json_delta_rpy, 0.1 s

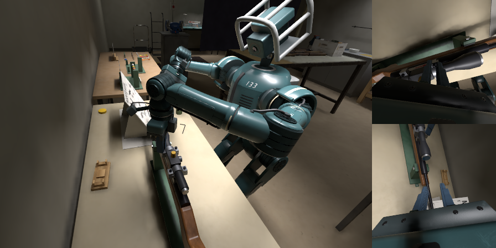R 448 -64 297, 51 51 -69, 81 -2 59, 30. L 522 182 236, 0 -1 -100, -54 -84 0, 12. Base. Camera 622 625 629, -31 -77 -55, -94 33 7

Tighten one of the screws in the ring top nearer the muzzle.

{"left": {"position": {"x": 0.5, "y": 1.2, "z": 0.1}, "rotation": {"roll": 0.0, "pitch": -0.1, "yaw": 11.7}, "grip": 0.19}}
